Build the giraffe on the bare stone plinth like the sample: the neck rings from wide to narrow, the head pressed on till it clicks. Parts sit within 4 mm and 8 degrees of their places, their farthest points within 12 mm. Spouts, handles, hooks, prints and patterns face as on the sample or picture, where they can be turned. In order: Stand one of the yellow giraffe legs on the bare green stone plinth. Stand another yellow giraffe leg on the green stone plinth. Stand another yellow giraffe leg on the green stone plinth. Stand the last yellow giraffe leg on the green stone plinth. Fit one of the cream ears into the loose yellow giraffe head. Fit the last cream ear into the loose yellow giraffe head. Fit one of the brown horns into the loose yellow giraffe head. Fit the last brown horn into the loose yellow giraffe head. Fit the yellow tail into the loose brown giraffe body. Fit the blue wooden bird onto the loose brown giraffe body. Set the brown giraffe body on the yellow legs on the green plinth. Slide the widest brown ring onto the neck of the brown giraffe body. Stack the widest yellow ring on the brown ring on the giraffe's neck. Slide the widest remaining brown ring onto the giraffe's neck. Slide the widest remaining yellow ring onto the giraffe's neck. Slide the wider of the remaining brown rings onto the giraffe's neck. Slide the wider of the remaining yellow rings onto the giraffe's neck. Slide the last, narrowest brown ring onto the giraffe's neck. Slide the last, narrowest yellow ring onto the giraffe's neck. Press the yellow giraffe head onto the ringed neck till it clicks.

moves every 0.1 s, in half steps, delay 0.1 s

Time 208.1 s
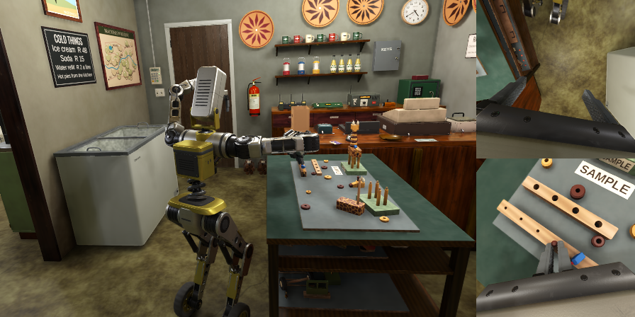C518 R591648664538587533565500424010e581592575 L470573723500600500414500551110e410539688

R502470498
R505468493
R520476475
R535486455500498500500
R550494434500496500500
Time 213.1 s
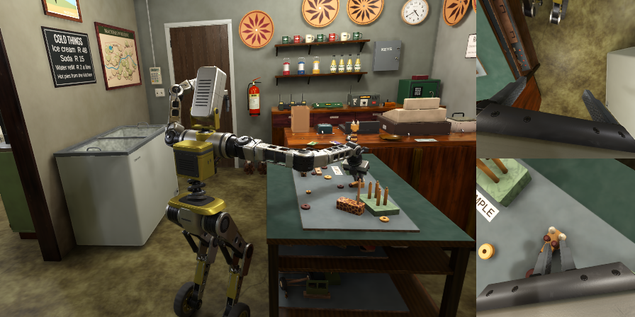C518 R649650594534587536573500432017e567602540 L470573723500600500414500551110e410539688

R498490498
R495480493
R489468492
R482462497500498500500
R470472514500492500500
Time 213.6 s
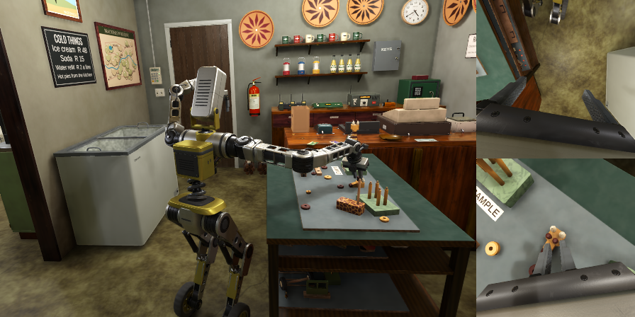C518 R646643593534587537574500432017e565603538 L470573723500600500414500551110e410539688

R455488534500486500500
R438498550500480500500e491512491
R427500560500476500500e488514488
R424500566502476500500e493506493
R422502566500476502504e498500498
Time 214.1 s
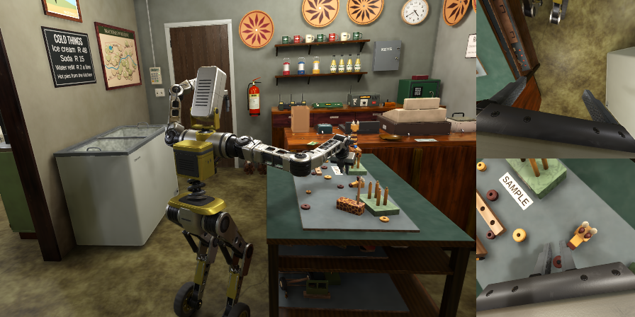C518 R629642607527586542585499447017e563605535 L470573723500600500414500551110e410539688

R422500568500474502500e502502502
R421500569500474500500
R419500569502474500500
R420502567502474502504
R422500566500474502500
